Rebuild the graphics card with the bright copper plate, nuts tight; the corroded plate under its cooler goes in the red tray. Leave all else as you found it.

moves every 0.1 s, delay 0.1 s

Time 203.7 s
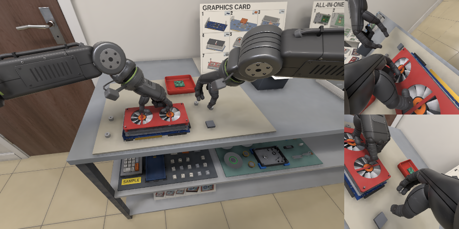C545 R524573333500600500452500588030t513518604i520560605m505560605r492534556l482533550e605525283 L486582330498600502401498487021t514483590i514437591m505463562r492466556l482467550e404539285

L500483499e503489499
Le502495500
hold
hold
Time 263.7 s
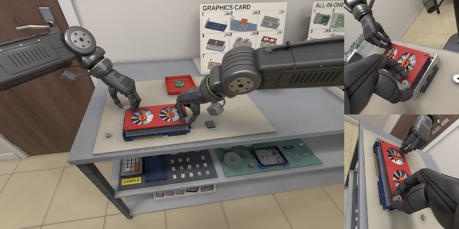C545 R510582323500600499421501561010t513527605i520547606m506553605r492534555l482533550e600523288 L463581336500600499403500523030t513482604i520440606m505439605r492467556l482467550e400540282

R500499500501559500500t501507498i499496498m500498499e464470508
R499499501501563500500t501507498i499495498m499497499r500500498l501500498e451465510
R500498501502565501500t502508497m499496498r500500498e441462509
R500498500502566500500t502510497m500496499r500500498l501500498e428454501
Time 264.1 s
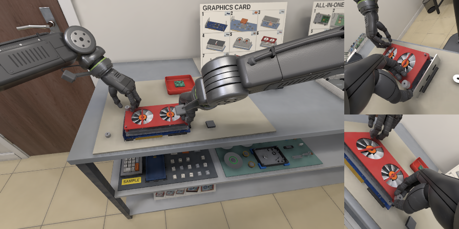C545 R510582323501600498473502596007t511529604i520546605m505553604r492534552l483533547e590514290 L463581336500600499403500523030t513482604i520440606m505439605r492467556l482467550e401539283

R501499500502564500500t504511496i498496499m500495498r500500498l500500498e419450490
R502499500501560499500i499497499r500500498e421456485
R503498500501549499500t505511496m499493497r500500498l500500498e434468483
R503498499501532499500r500501498
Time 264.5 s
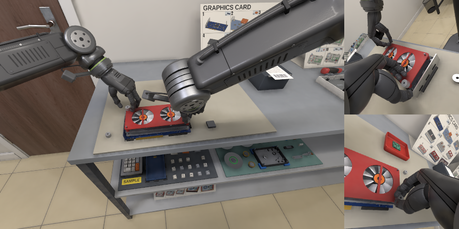C545 R510582323500600499540501592005t511531603i519543604m505554605r492533550l482533545e567499289 L463581336500600499403500523030t513482604i520440606m505439605r492467556l482467550e401540283

Rt504510497i499500500m500492497l500501499
hold
hold
Rt501510497i500501501m499491497r499501499l500501499
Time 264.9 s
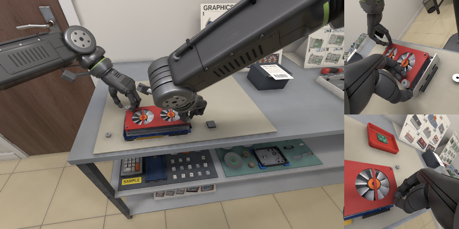C545 R510581323500600500558499582003t513532603i519542604m506554605r492534548l482534544e557495286 L463581336500600499403500523030t513482604i520440606m505439605r492467556l482467550e401539282

hold
hold
Rt502511496m500490496r500501499 L503499499
L504499499
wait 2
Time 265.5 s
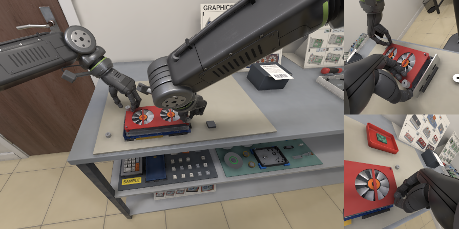C545 R510581323501600501558499581003t513532604i519542604m506553605r492536547l482535543e556495285 L463581336500600499403500523030t513482604i520440606m505439605r492467556l482467550e401539282

hold
Rt501510497
Rt500505498m499495498
Rt500499500i500501500m500500501
Rm500501500
Rt500499500i500502500m500502500
Rt500498500i500504500m500502499
Rt500497500i500505501m500503500
Rt500490500i502517501m500508500r500498502l500498502
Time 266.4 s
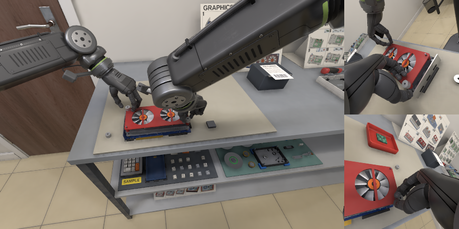C545 R510581323501600501558499581007t512529604i519542603m506556605r492536547l482535543e556495285 L464581336500600499403500523030t513482604i520440606m505439605r492467556l482467550e402539282

Ri502521501m500507500r500498505l500498504
Rt500492501i501523501m500503500r500499504l500498505
Ri499509501m500499500r500500503l500500502
Ri499500501r500500502l501500501
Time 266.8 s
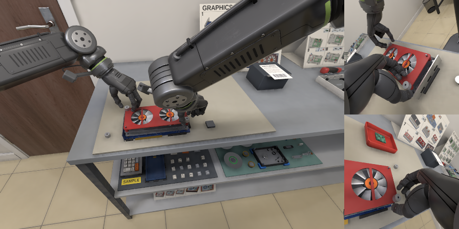C545 R510581323500600500558499581031t512519604i521564605m506562605r492534551l482533547e556495286 L463581336500600499403500523030t513482604i520440606m505439605r492467556l482467550e401539283

Ri499495500l501500501 L500500499
R500500500r500500502
Ri500498500l500500501
Rr500500502l500500502
R500500499
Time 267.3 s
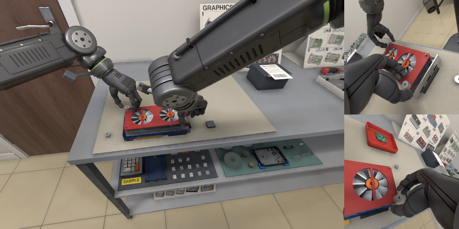C545 R510581323500600500558500581030t512518605i520561605m506561605r492534553l482533548e556495286 L463581336500600499403500523030t513482604i520440606m505439605r492467556l482467550e401539283

Rr500500502
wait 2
R501492500 L500491499
R502485501500499501500 L499483497500497500500
R503482505500492501500 L497481494501486500500e489488488
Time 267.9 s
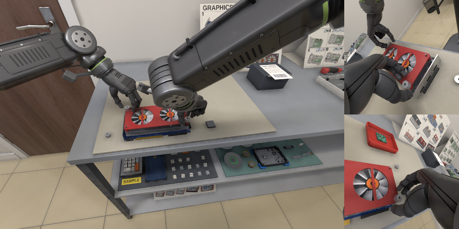C545 R510581323500600500558500581030t512518605i520560605m506561605r492534556l482533550e556495286 L463581336500600499403500523030t513482604i520440606m505439605r492467556l482467550e401539283

R505485509500482500500 L495485490501473500500e478486477
R507490516500471500500 L492491487500460500500e471483467
R509495522500462500500e548518505 L490495484500452500500e469482461
R510498526500456500500e562534513 L489497482500448499500e471479458
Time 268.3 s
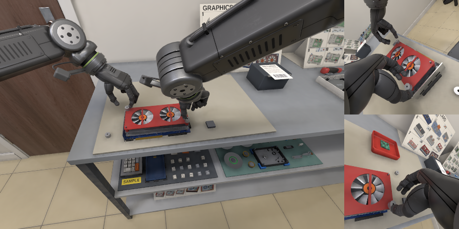C545 R511576326500600500544500590030t512518605i520560605m506561605r492534556l482533550e564495284 L462576334499600500400499499030t513482604i520440606m505439605r492467556l482467550e395535276

R512499529501453501500e569550518 L490498481500447499500e477476458
R513500530501452501500e567556515 L490498481500447499500e485472461
R514500531502452501500 L490499481500447499500e492470466
R514500531502451501500 L489499481500447499500
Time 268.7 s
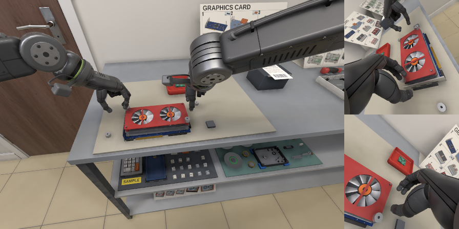C545 R514576335500600498495502600030t512518605i520560605m506561605r492534556l482533550e584507289 L458576328499600500418499443030t513482604i520440606m505439605r492467556l482467550e387527263

R514500531501451501500 L489499480501446499500e500479480
R513500531501451501500 L489499482501446499500
R513500531502452501500 L489500484501446499500
R511504528502455502500 L490503486501447500500
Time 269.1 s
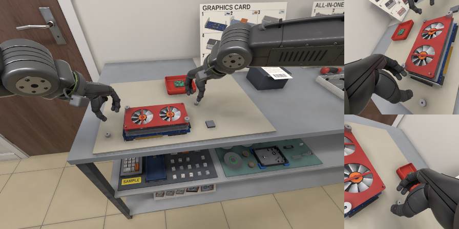C545 R518576345501600498444502583030t512518605i520560605m506561605r492534556l482533550e596520290 L454576322500600499464499407030t513482604i520440606m505439605r492467556l482467550e386519255

R510510524502460502500 L491508487501451500500
R507519516501472501500 L493517489500465501500e517488515
R504525510 L494524492e510497514
R502521504 L496521494
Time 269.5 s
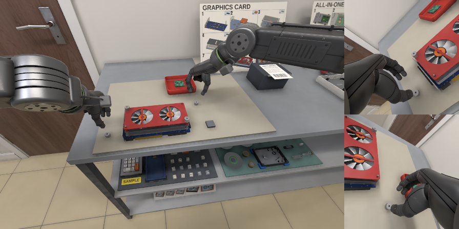C545 R521579353500600499413501549030t512518605i520560605m506561605r492534556l482533550e597531295 L451578318501600500516500401030t513482604i520440606m505439605r492467556l482467550e391514257

hold
hold
hold
hold
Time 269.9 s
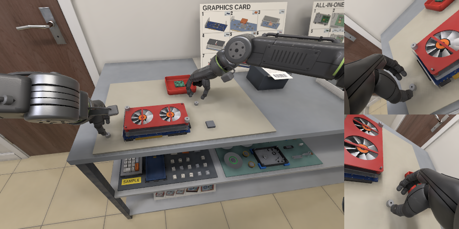C545 R521584355500600500411500545030t512518605i520560605m506561605r492534556l482533550e597535296 L450584317500600500523500403030t513482604i520440606m505439605r492467556l482467550e392515259

hold
hold
hold
R501498499 L498500500
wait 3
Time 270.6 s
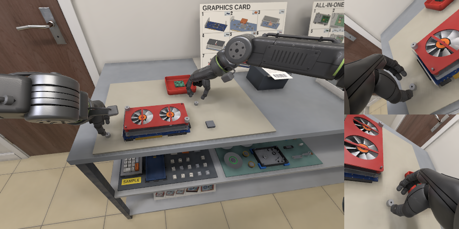C545 R521584355500600500411500545030t512518605i520560605m506561605r492534556l482533550e597535296 L450584317500600499523499403030t513482604i520440606m505439605r492467556l482467550e392515259

hold
R500509499 L499509499
R501517500 L498518500
R501520500e499506503 L498521500
R501518500e499504502 L499518500
